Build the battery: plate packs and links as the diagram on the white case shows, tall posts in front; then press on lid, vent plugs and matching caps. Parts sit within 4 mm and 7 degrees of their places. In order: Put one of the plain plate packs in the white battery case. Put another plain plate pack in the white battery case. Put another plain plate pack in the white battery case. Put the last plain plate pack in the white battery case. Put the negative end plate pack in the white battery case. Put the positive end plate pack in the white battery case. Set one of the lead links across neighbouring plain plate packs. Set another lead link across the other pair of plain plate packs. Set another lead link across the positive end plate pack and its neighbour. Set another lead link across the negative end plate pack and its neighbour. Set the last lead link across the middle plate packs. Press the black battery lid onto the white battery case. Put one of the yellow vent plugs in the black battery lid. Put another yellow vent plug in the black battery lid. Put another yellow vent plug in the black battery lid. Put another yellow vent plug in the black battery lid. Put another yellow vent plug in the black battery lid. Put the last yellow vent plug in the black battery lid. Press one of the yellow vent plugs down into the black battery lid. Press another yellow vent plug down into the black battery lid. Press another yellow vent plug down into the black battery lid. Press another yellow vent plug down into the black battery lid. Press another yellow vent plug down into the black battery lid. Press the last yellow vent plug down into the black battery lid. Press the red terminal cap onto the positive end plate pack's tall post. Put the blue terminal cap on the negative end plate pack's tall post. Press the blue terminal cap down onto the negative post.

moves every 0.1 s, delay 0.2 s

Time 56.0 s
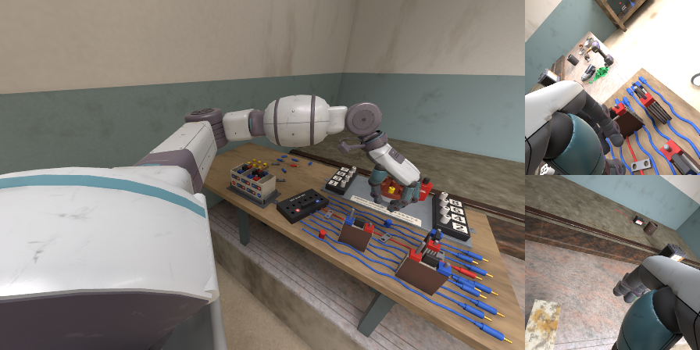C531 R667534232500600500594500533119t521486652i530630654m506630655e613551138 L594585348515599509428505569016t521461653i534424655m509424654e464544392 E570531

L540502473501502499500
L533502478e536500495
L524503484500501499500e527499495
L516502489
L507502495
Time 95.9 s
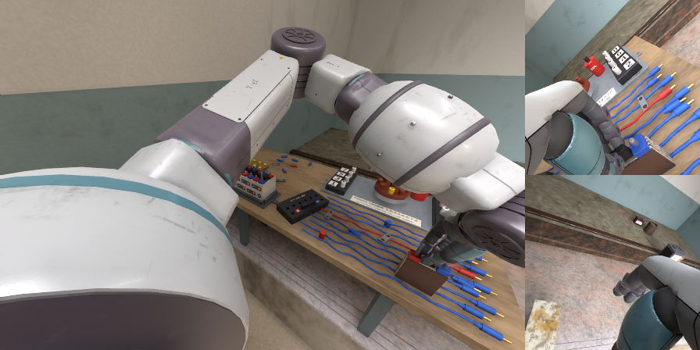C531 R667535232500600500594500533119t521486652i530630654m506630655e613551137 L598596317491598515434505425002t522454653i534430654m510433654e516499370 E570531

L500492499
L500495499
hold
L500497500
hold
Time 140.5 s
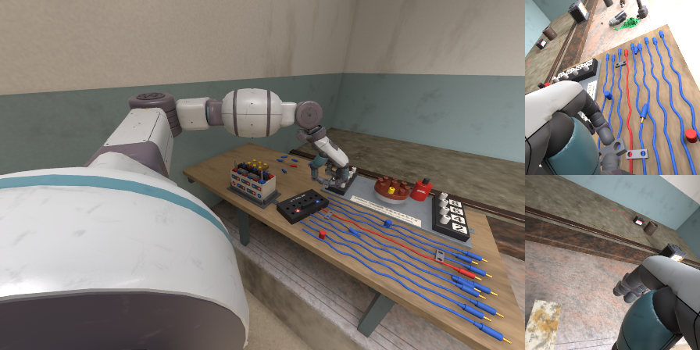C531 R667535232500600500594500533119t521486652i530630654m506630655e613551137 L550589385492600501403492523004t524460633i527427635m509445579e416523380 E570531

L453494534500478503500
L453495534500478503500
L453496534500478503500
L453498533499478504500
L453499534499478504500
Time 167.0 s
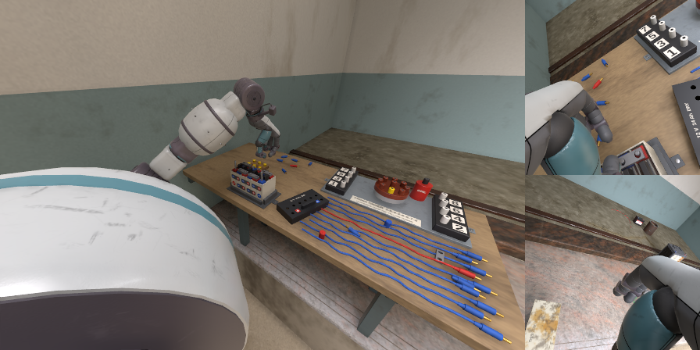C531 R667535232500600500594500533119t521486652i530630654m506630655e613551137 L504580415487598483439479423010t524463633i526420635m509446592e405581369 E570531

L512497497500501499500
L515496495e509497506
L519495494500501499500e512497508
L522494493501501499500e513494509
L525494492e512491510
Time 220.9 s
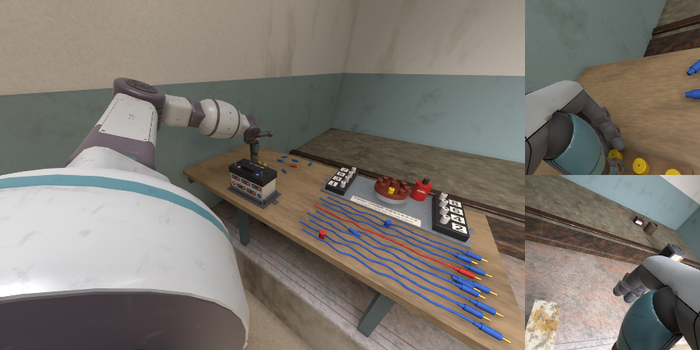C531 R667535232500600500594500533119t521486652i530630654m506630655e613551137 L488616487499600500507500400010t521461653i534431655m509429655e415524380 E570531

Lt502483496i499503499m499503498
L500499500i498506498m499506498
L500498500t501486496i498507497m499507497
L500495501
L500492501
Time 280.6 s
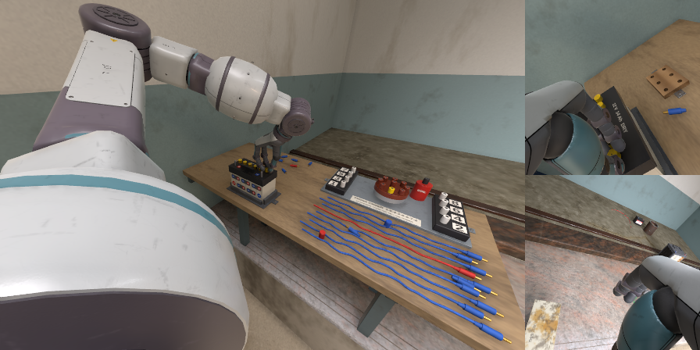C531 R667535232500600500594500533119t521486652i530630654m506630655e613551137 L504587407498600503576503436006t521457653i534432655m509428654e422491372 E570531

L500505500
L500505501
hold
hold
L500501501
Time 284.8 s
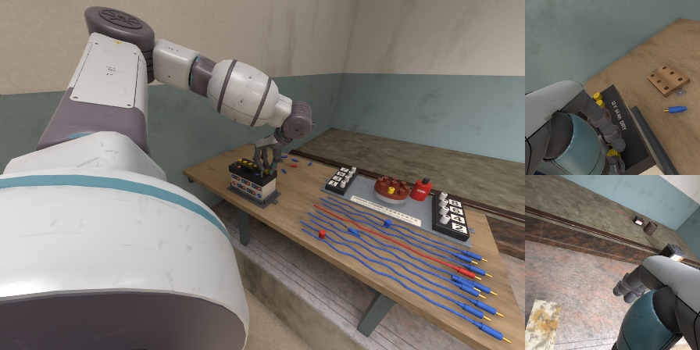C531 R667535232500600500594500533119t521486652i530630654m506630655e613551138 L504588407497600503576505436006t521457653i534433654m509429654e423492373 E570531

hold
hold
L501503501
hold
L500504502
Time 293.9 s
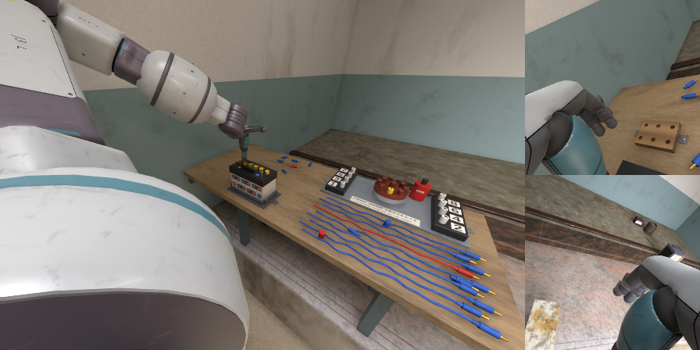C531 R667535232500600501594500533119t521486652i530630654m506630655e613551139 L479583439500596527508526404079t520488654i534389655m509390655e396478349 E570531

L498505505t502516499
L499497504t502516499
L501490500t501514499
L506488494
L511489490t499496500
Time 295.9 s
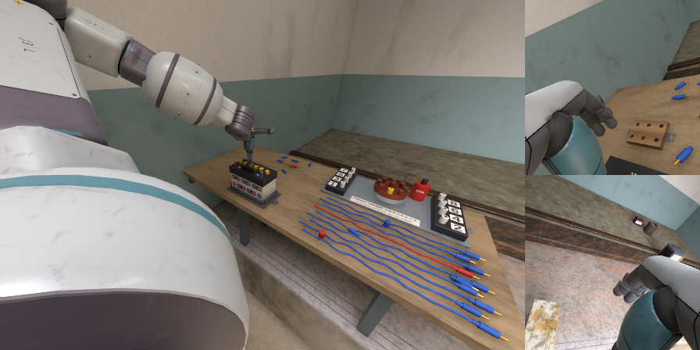C531 R667535232500600501594500533119t521486652i530630654m506630655e613551139 L485583434500596527508527404078t521488653i534389655m509390655e398479351 E570531

L498515505t501516499
L499506504t501517499
L500497503t501517499
L501490500t501515498
L505488495t501510498
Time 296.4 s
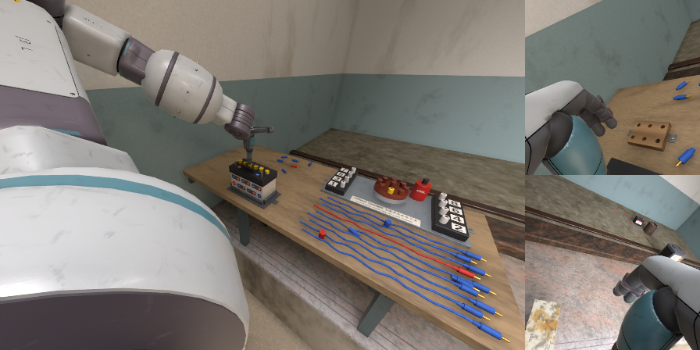C531 R667535232500600500594500533119t521486652i530630654m506630655e613551138 L484582434499596527508527404084t521494654i534389655m509390655e397478349 E570531

L511490490t499495500
L514498488t499490501e508498505
L514505490t499490501e508501508
L509509495
L504510498t500497500
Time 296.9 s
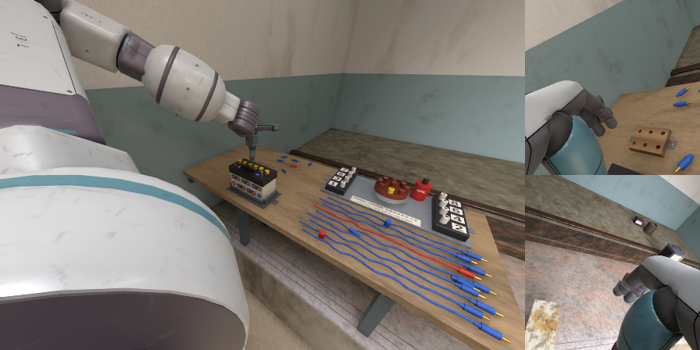C531 R667535232500600500594500533119t521486652i530630654m506630655e613551138 L488578431498595531508531405089t522499653i534389655m509390655e400478350 E570531

L499512500
L499514499
L499518500t499500500
L500522502
L499524504t499504500
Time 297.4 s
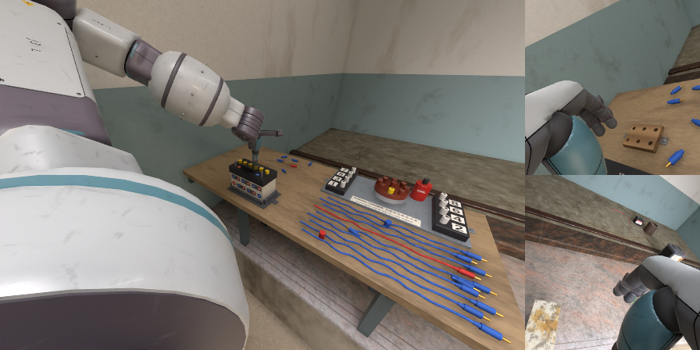C531 R667535232500600500594500533119t521486652i530630654m506630655e613551138 L490582430499595530508530405082t522492653i534389655m509390655e400480353 E570531

L499525505t499506500
L499525505t499508501
Lt499509501
Lt500511501
L498524506t500513500
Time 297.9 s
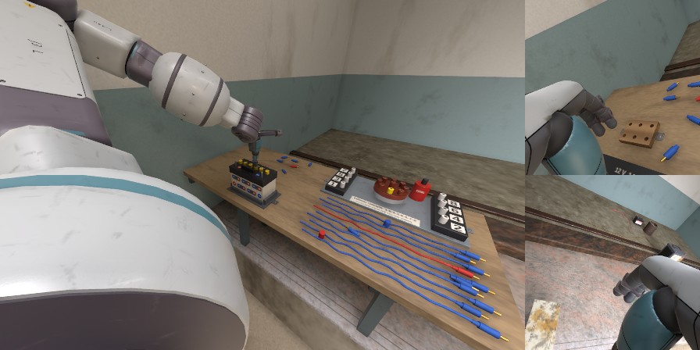C531 R667535232500600501594500533119t521486652i530630654m506630655e613551139 L491583429500596527508527404078t521488653i534389655m509390655e400480353 E570531

L498523506t500514500
L498515505t500515499
L499505505t500516499
L499497504t499516499
L501490500t499514499
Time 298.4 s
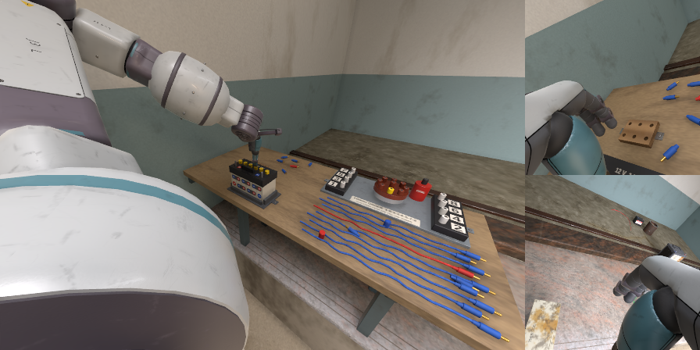C531 R667535232500600500594500533119t521486652i530630654m506630655e613551138 L490582429499596527509527404083t522492654i534389655m509390655e400479352 E570531

L505488494
L511489490t500496500
L514498489t500491501
L514505490t500490501
L509509494t500494500
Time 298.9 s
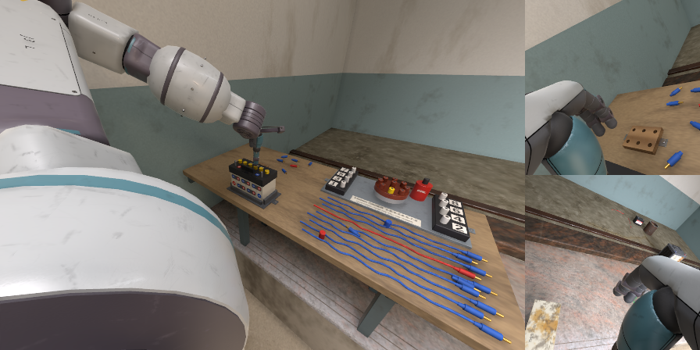C531 R667535232500600500594500533119t521486652i530630654m506630655e613551138 L494578427498595531508531405091t521501653i534389655m509390655e401479352 E570531

L503511497
L500512500
L500514500
L500518501
L500522502
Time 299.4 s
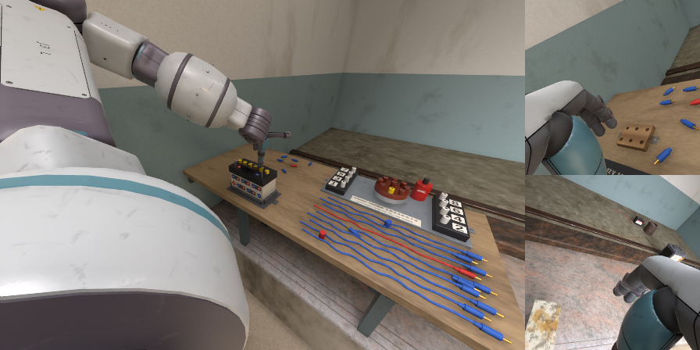C531 R667535232500600500594500533119t521486652i530630654m506630655e613551138 L496582425498595530508530405083t521493653i534389655m509390655e403481356 E570531

L499524503t501504501
L499525504t501506501
L499525505t501509501
Lt501511500
Lt502513500
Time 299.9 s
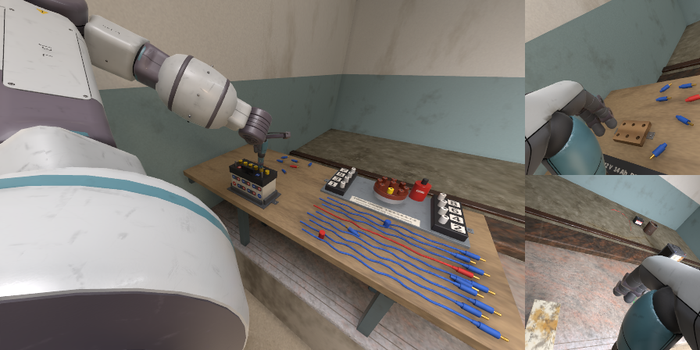C531 R667535232500600501594500533119t521486652i530630654m506630655e613551139 L496583425500596527508527404078t520487653i534389655m509390655e402482357 E570531

Lt502514500
L499523505t502515500
L499515505t502516500
L499505505t502517500
L499497504t502518499
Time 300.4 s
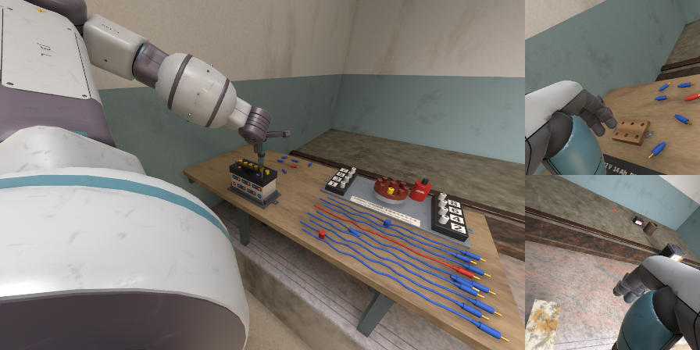C531 R667535232500600500594500533119t521486652i530630654m506630655e613551139 L496583425500597526508526404079t521489653i534389655m509390655e402482356 E570531

L501491500t502516498
L506488494e505495500
L511490490t499495500
L514497488t499489501
L514505490t498489501
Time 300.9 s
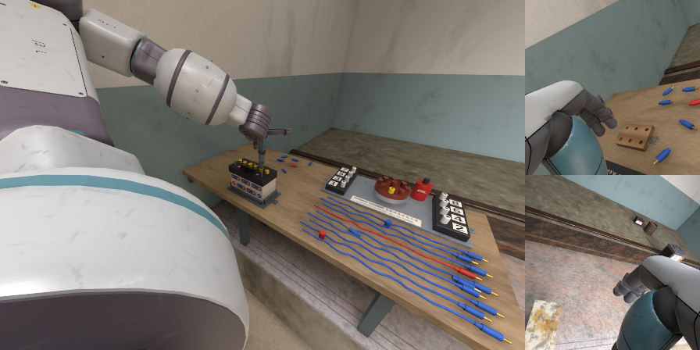C531 R667535232500600500594500533119t521486652i530630654m506630655e613551137 L497579423498595530508530405097t523507652i534389655m509390655e403480354 E570531

L509509495
L503511498
L500512499
L500514499t500499500
L500518500
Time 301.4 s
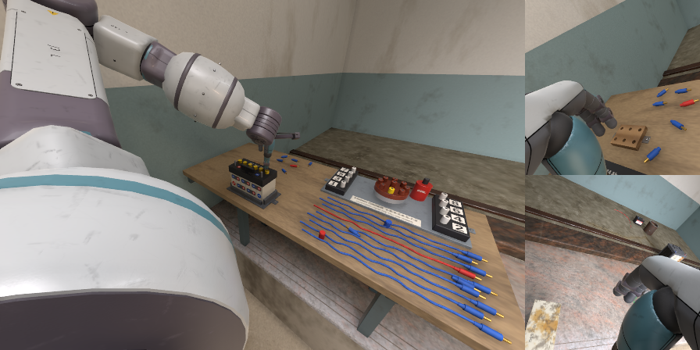C531 R667535232500600500594500533119t521486652i530630654m506630655e613551137 L502581420498595531508531405085t521495653i534389655m509390655e405482358 E570531

L500522502
L499524504t501505500
L499525505
L499525505t502509501
Lt502511501
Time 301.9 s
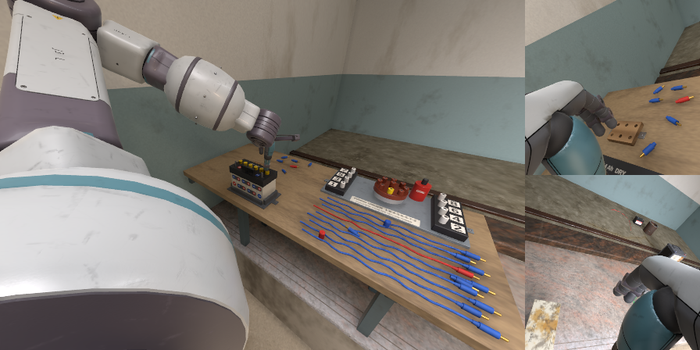C531 R667535232500600501594500533119t521486652i530630654m506630655e613552139 L502583420500596527508527404079t520488653i534389655m509390655e406484360 E570531

Lt503512501
Lt503514500
L498523506t503515500
L498515505t504517500
L499506505t504518499
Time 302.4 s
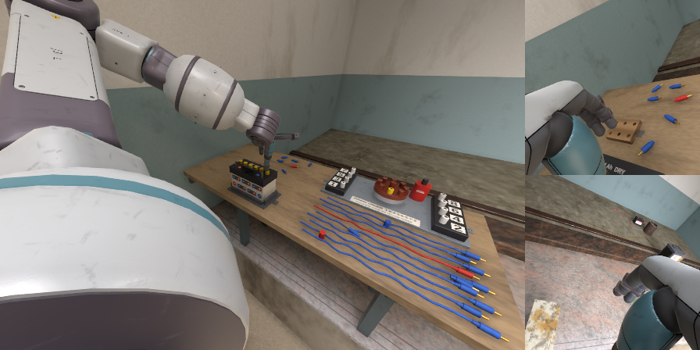C531 R667535232500600501594500533119t521486652i530630654m506630655e613552139 L503583420500596526508526404078t520488653i534389655m509390655e405483359 E570531

L500498504t503518499
L500490501t503516498
L500483499
L500478498t499495500
L500481499t497489501
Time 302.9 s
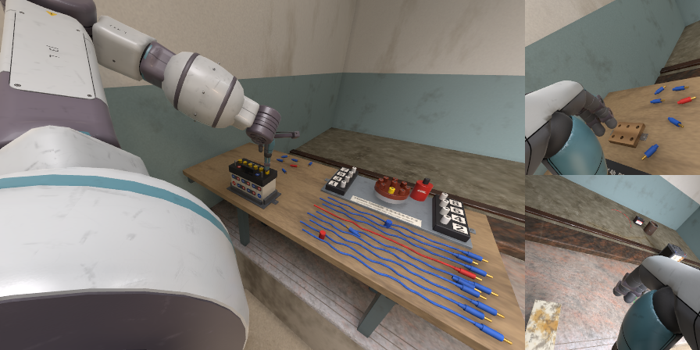C531 R667535232500600500594500533119t521486652i530630654m506630655e613551137 L502580420498596529508529405096t524506653i534389655m509390655e404481356 E570531

L500486500t497489501
L500493501
hold
hold
Lt500499500
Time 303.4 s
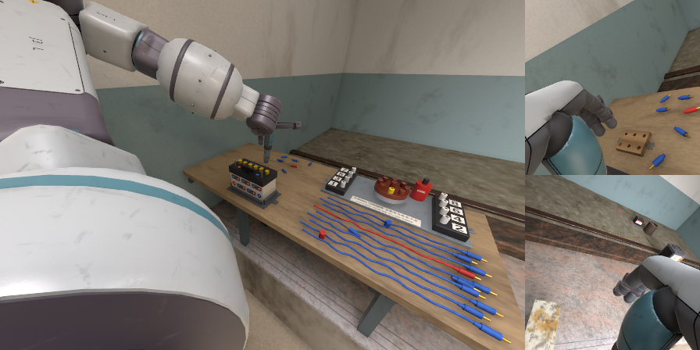C531 R667535232500600500594500533119t521486652i530630654m506630655e613551137 L502573420498595531508531405086t521496653i534389655m509390655e403479354 E570531

L501500499i500501500m500502500
L504500495499499500500t500496500i500505500m500505500
L509501488498499500500t500493500i500508500m500508500
L515502480497498500500t500490500i500510500m500510500e511501509
L520502473496497500500t500489500i500511500m500511500
L525503467495496500500t500490500i500511500m500512500
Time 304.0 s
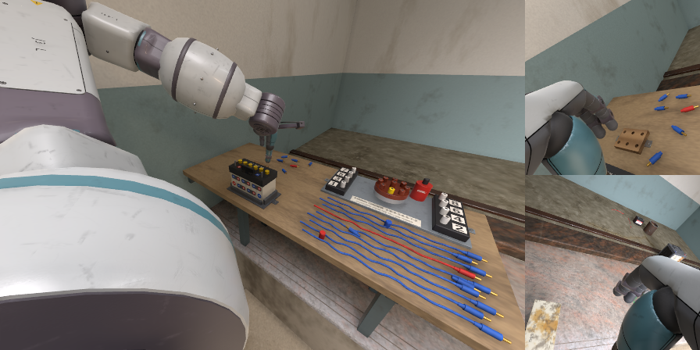C531 R667535232500600500594500533119t521486652i530630654m506630655e613551137 L506573414497596528510528405068t521487653i534398655m509399655e406480356 E570531

L529505462495496499500t500490500i500511500m500512500
L530507460494496499500t500491500i500511500m500511500
L530508459494495499500t500491500i500511500m500505500
L530509459494495500500t500490500i500506500m500505500e534524530
L530510460494496500500t500500499i500501500m500502500e537526529
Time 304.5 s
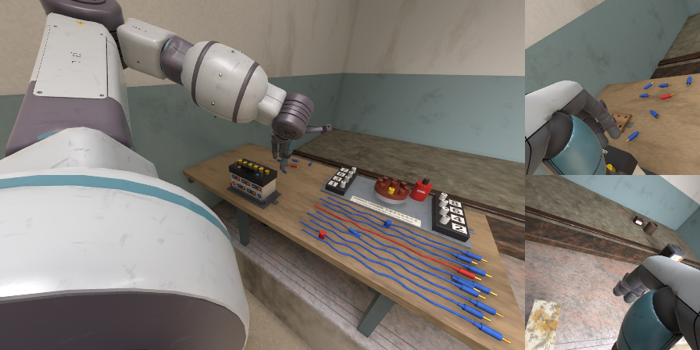C531 R667535232500600500594500533119t521486652i530630654m506630655e613551137 L519575396497598520517520404040t522474654i534414655m509414655e417488368 E570531

L527511465494496499500t500497499i499503499m500505499e534528526
L523511469495497499500t500499500i500502500m500502500e530527523
L520511472495497499500t500496500m500502500e534502511
L521512472495497499500t500496500e542468496
L523514470495497499500i500502499m500502499e549455488
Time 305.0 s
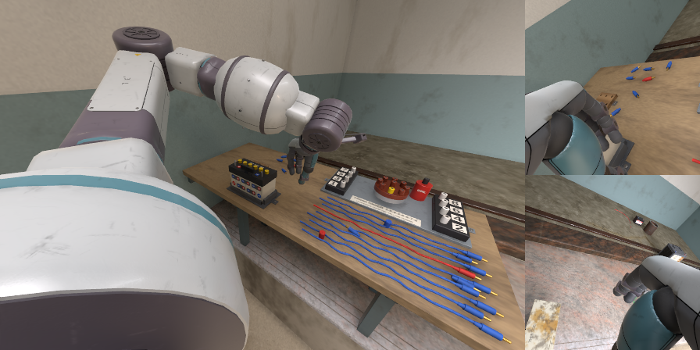C531 R667535232500600500594500533119t521486652i530630654m506630655e613551137 L531580377497599511524512404031t522469653i534418655m509418655e435497379 E570531

L525518467495497499500t500492499i499504499m500504499e552467491
L525523466495496498500t500499500i500499500m501500500e552484497
L524530468495496498500t500497500i500501500m500501500
L521536472495497498500t500502501i500498501m500497501
L517537478496498499500
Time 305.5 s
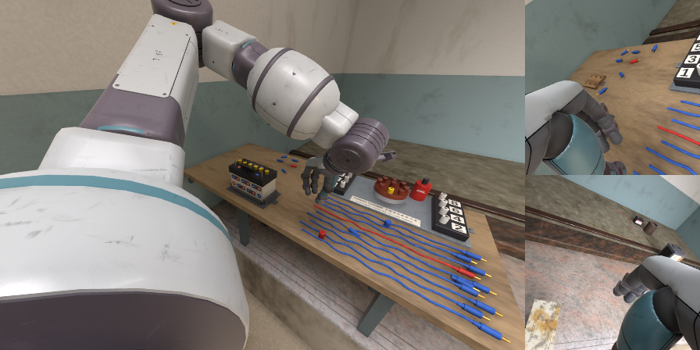C531 R667535232500600500594500533119t521486652i530630654m506630655e613551137 L544593359499600504531504405023t522464653i534420654m509420654e463483375 E570531

L511535485497499499500
L506529492498499499500t500501500
L502522497
L500513500
L500505500
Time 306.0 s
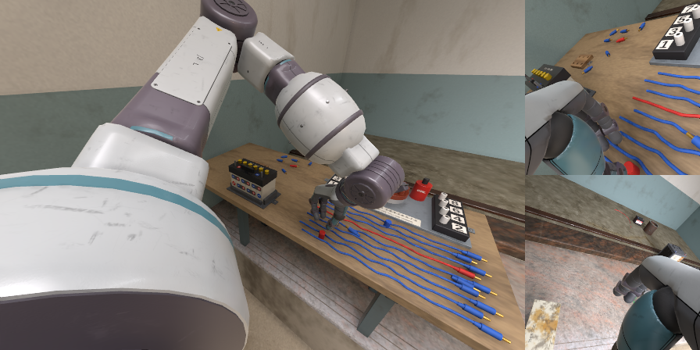C531 R667535232500600500594500533119t521486652i530630654m506630655e613551137 L548608353499600500533500406027t522466653i533419655m509418655e480486376 E570531

hold
hold
L500501500
L500505500
L500509500
L500513500
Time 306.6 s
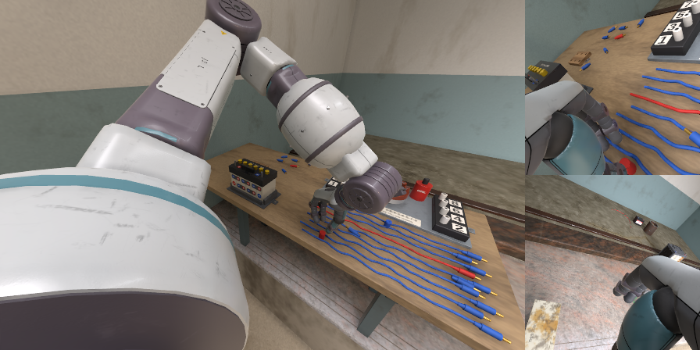C531 R667535232500600500594500533119t521486652i530630654m506630655e613551137 L548608353500600500533500406027t522466653i533419655m509418655e481487376 E570531

L500515500
L500515500
L500513500
L500510499
L500507500
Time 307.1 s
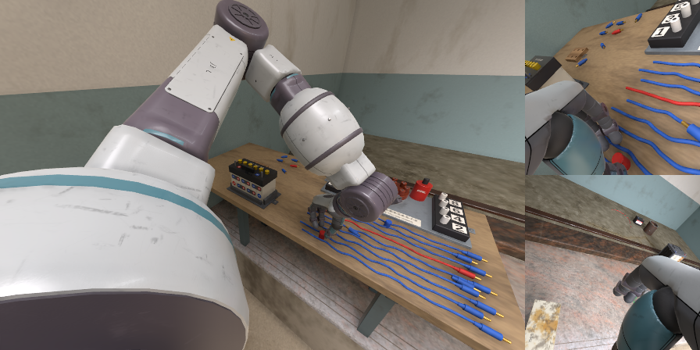C531 R667535232500600500594500533119t521486652i530630654m506630655e613551137 L548615353500600500533500406027t522466653i533419655m509418655e486490377 E570531

hold
L500501500
hold
hold
Lt500498500i500503500m500502500
Lt500495500i500506500m500505500
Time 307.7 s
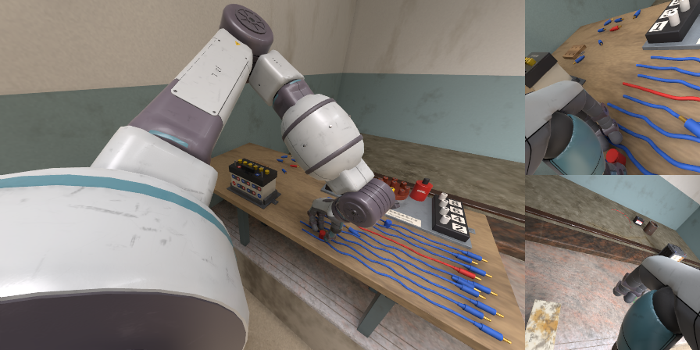C531 R667535232500600500594500533119t521486652i530630654m506630655e613551137 L549618353500600500533500406026t522465653i533419655m509418655e487491377 E570531

Lt500495500i500507500m500506500
Lt500495500i500507500m500506500
Lt500495500i500507500m500506500
Lt500496500i500507500m500506500
Lt500498500i500507500m500506500
Lt500496499i500504499m500502499
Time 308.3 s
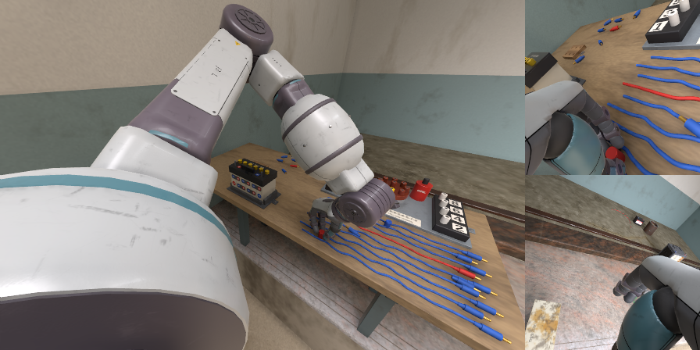C531 R667535232500600500594500533119t521486652i530630654m506630655e613551137 L548618353500600500533500406011t522459654i534428655m509426655e487491377 E570531

L500501500t501488496i499505497m500504497
Lt502480493i498507496m499507496
L500499500t502479493i498509496m499508496
L500494500i498511496m499509496
L499489500
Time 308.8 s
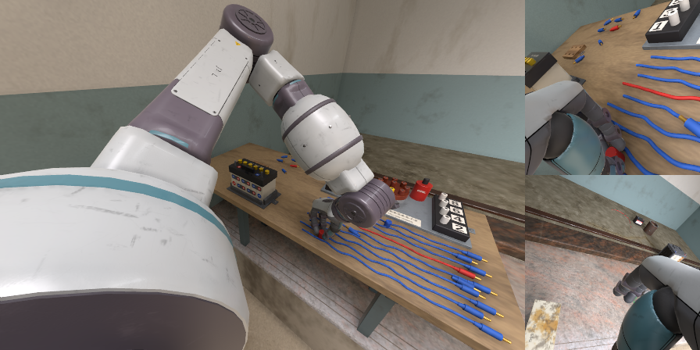C531 R667535232500600500594500533119t521486652i530630654m506630655e613551137 L548618353500600500533500406007t522456653i534431655m509428654e487491377 E570531

L498481502
L495474504500499500500
L491468508500498500500
L485464513500497500500
L479463519500496500500
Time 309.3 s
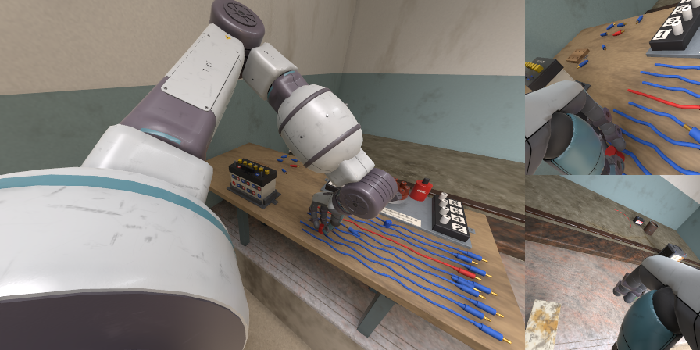C531 R667535232500600500594500533119t521486652i530630654m506630655e613551137 L547609354500600500534500406006t522456653i535432655m508428654e477487377 E570531

L474464523500495500500
L471469525501494501500
L471474526501494501500
L471479527501494501500e452509497
L471483527501494501500e461489487
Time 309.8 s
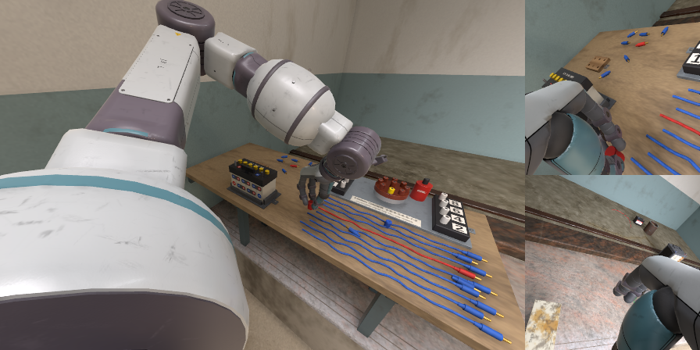C531 R667535232500600500594500533119t521486652i530630654m506630655e613551137 L536591365500600500541500409006t522456653i535432655m508428654e449490378 E570531

L469484527501494501500e468470476
L466483530502493501500e467470474
L463484532502493501500e463482477
L462487534501493501500e464487478
L461489536501492501500
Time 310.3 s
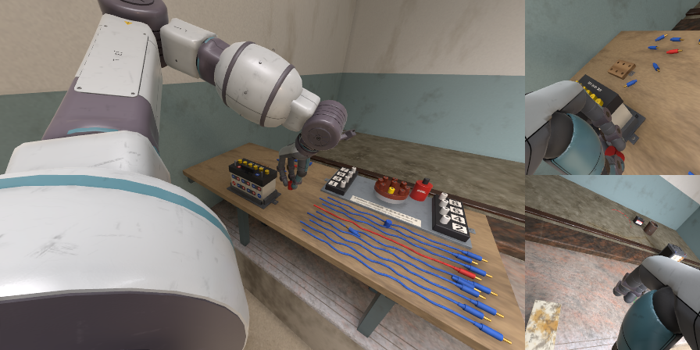C531 R667535232500600500594500533119t521486652i530630654m506630655e613551138 L518582381500600501552501415006t522456653i535432655m508428654e428482369 E570531

L462490536501492501500
L462491535501492501500
L462493534501492501500
L461494535501492501500
L461496536501492501500
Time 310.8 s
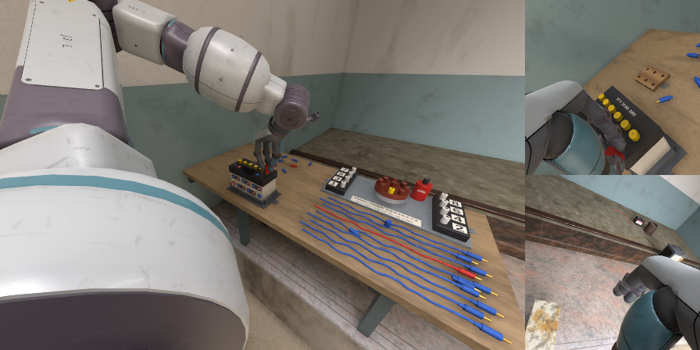C531 R667535232500600500594500533119t521486652i530630654m506630655e613551137 L500577397500600501562501422006t522456653i535432655m508428654e413476358 E570531

L460498536502492501500
L461500535502493500500
L463500533501493500500
L468502529501494501500
L475504524501495501500
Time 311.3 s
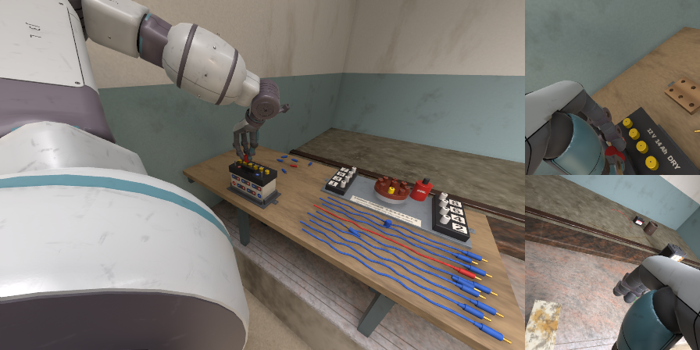C531 R667535232500600500594500533119t521486652i530630654m506630655e613551137 L478576417499600502573502432006t522456653i535432655m508428654e405474351 E570531

L483506516501496501500
L489506510
L495504504
hold
hold
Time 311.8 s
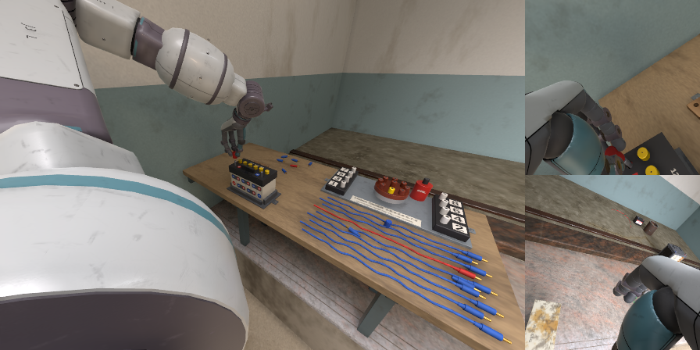C531 R667535232500600500594500533119t521486652i530630654m506630655e613551137 L469578425498600502577503436006t522456653i535432655m508428654e404474350 E570531

hold
L501502500
L502504500
L501506500
L501507500
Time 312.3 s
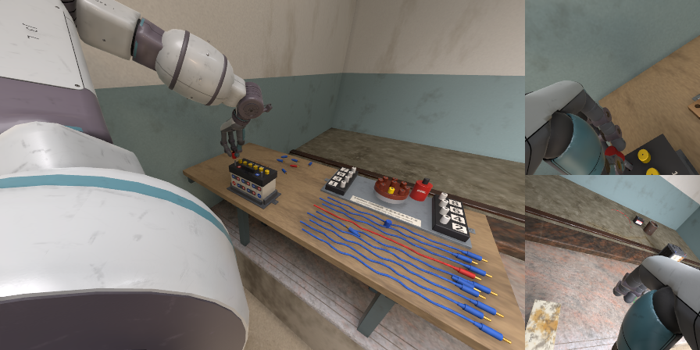C531 R667535232500600500594500533119t521486652i530630654m506630655e613551137 L470579425498600502577503436006t522456653i535432655m508428654e405474351 E570531

L500508500
L500508500
L500509500
L500509500
L500509500
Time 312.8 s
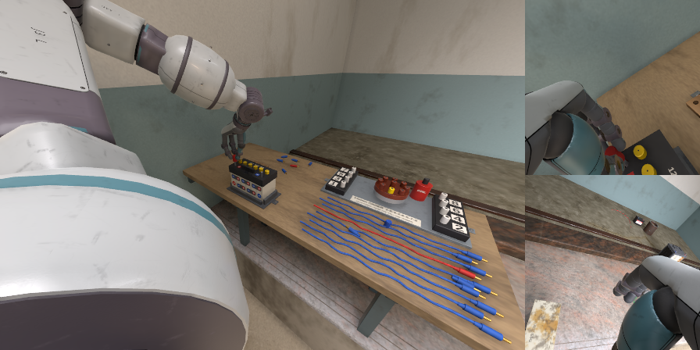C531 R667535232500600500594500533119t521486652i530630654m506630655e613551137 L470583425498600502577503436006t522456653i535432655m508428654e405476353 E570531

L500507500
L500504500
Lt503482494i497511496m500510496
hold
hold
